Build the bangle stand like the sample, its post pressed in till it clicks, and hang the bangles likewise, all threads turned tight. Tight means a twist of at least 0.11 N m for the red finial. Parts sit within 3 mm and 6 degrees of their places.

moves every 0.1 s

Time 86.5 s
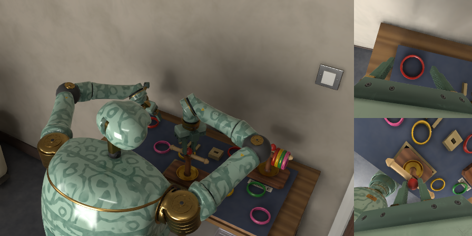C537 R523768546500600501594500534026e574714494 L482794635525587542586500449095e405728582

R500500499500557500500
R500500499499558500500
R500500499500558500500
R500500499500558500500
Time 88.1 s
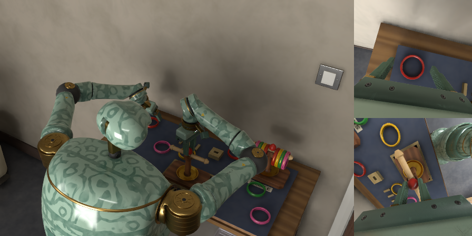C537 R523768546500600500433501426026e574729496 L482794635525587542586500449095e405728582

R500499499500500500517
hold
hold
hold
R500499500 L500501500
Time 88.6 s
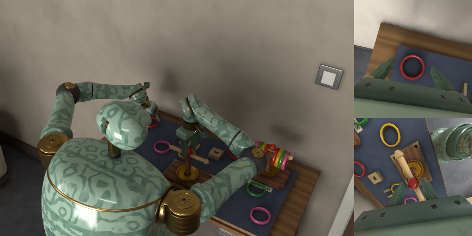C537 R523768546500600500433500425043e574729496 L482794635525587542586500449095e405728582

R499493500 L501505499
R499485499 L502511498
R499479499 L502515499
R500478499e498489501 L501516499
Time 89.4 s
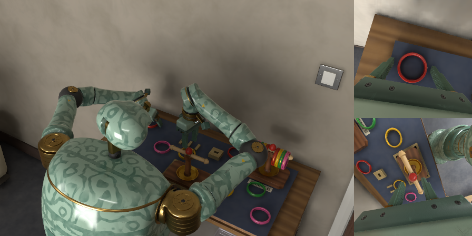C537 R523757546500600500433501425043e573722497 L483803635525587542586500449095e407733582

hold
L499500500500500500476
R499499500
hold
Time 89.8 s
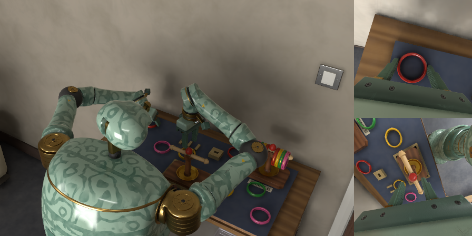C537 R523757546500600500433500425043e573722497 L483803635525587542586500449075e407733582

hold
hold
L500499499500500500495
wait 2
R509500501499495498540 L500489499
R519501504499489494540 L501478495498499499500
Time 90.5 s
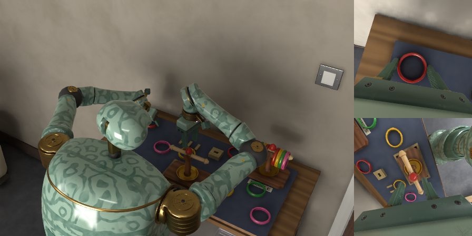C537 R525757547502600500436501424061e573721497 L483801635525587542586500449075e407732582

R528502508498483491535 L504474480491495494500
R536503511497477488500 L506477464483490489500
R541505514497474486500 L509482456478487486500
R544507517498474485500 L510487452475486485500
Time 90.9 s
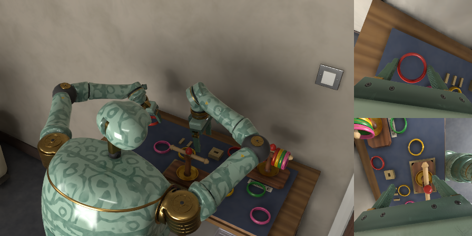C537 R539759551518598498463505407096e573714494 L485792622532591527590479463075e401728582

R544510520498475486500 L510490452474486485500
R542513523498476487500 L510490453474486484500
R538517526498479488500 L510490454474485484500
R535520527499482490500 L511489454474485484500
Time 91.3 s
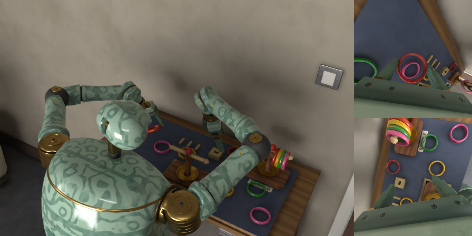C537 R558765560536593503498504400096e573712494 L489787602548587501587452496075e393733580

R531523529499486492500 L511488455474486483500e480513493
R527526529500489494500 L511488456474485483500
R523527530500492495500 L510488456474485484500
R521529531500493496500 L510487456475486484500
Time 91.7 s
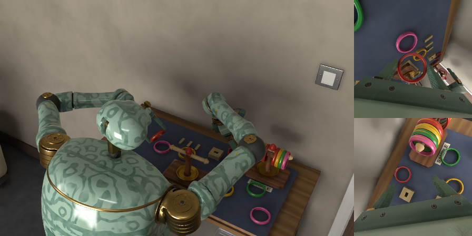C537 R570775572543590508515501401096e570719499 L493782583568571484572440536075e385739577

R520529530501494496500 L510486456475486483500
R518528527501494497500 L511486456476486484500
R513527521501496498500 L512488460479488487500
R508525514501497498500 L514491466484491489500
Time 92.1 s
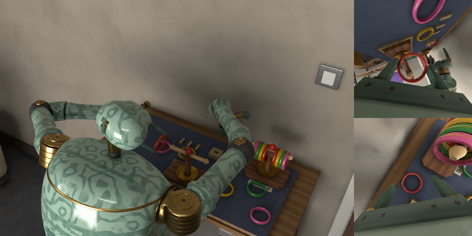C537 R578787583546588511523500403096e564729506 L497776565584549478549446568075e378745574

R504520507 L514494476490495493500
R501514502 L512497486496498497500
R500507500 L507499493
R499502500
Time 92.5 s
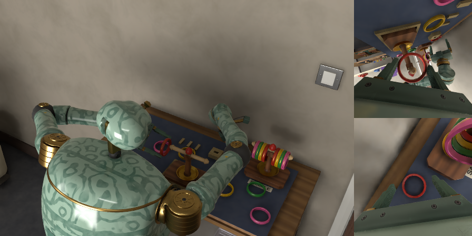C537 R579794585547587512525500403096e562733507 L502775558588542479542450575075e381748574

hold
hold
L500499500
hold
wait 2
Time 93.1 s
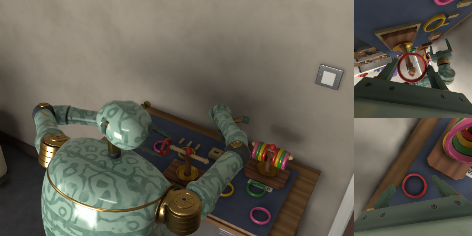C537 R579794585547587512525500403096e562733507 L502775558588542479542450575075e381748574

L508499496500502500500
L517499492499503501500
L523501489e525502510
L524503487500501500500e526504509
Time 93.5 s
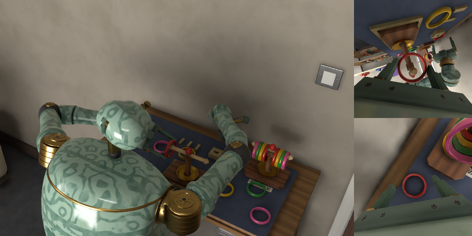C537 R579794585547587512525500403096e562733507 L508775555587543476545451575075e388749577

L521503488e523507506
L517502489e519508503
L515502490e517507502
L515502491
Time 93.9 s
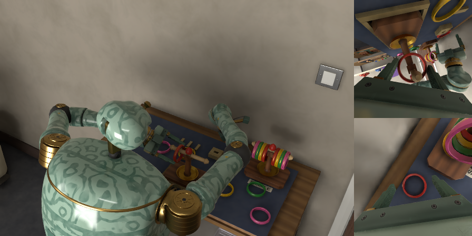C537 R579794585547587512525500403096e562733507 L516776550587542475545450574075e397752578

L512503493
L509503494
hold
hold
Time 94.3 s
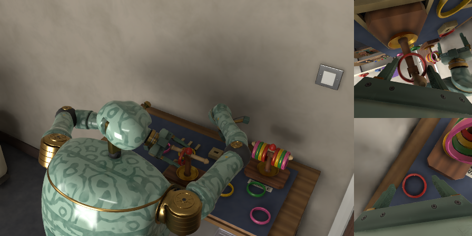C537 R579794585547587512525500403096e562733507 L520778548587542475545450574075e401754578

hold
L500500499500500500514
hold
hold
L499499500
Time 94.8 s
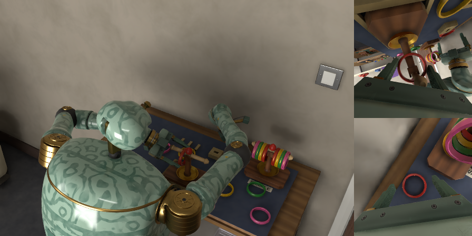C537 R579794585547587512525500403096e562733507 L520778548587542475545451574075e401754578

hold
hold
R500503500 L496499501
R499508500 L489499505
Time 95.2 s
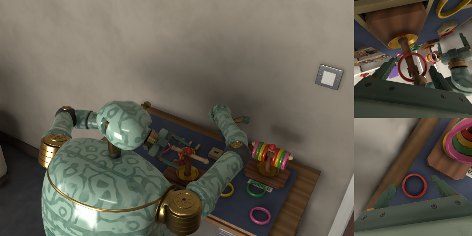C537 R579794585547587512525500403096e562734507 L519778548587542476545450574089e400754578

R498513500 L483499509
R498516500 L479500512e478489498
R498515499 L480500511e479489497
R499511500 L485499508e484492497
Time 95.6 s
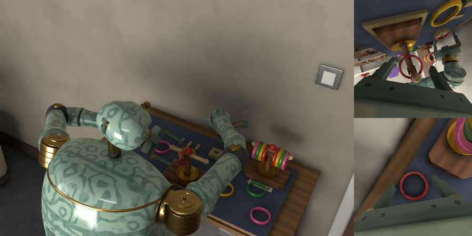C537 R579801585547587512525500403096e561737508 L511778553587542476545451574089e392750578

R500506499 L491499504
R500502499
hold
hold
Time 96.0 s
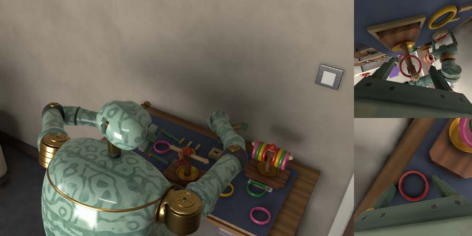C537 R579802585547587512525500403096e560738508 L509777554587542475545451574089e389749577

R500499500500500500475
hold
hold
R499500499
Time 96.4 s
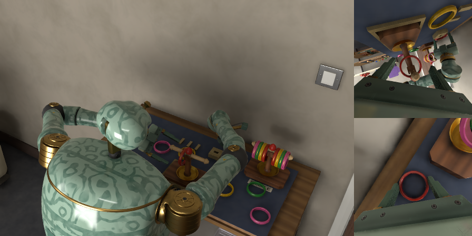C537 R579802585547587512525500403075e560738508 L509777554587542475545451574089e389749577

hold
R500500499500500500495
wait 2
R500489499 L500500508503502503507
R498478496501500502500 L500501517507504506500
